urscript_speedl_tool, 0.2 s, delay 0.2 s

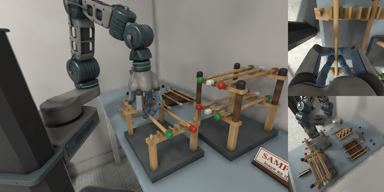R -15 256 477, 0 100 0, 94 0 -33, 15, tips 0 -16 156, 18 0 156, 0 18 157, -16 0 157. Base. Camera 431, -4 37 93, 100 10 0

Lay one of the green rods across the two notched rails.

speedl(in_tool([0.000, 0.000, 0.031, 0.00, 0.00, 0.00]), a=5)
rq_move(255)
set_thumb([0.000, 0.000, 0.000])
set_index([0.000, 0.000, 0.000])
set_middle([0.000, 0.000, 0.000])
set_ring([0.000, 0.000, 0.000])
set_base([0.000, 0.000, 0.00])
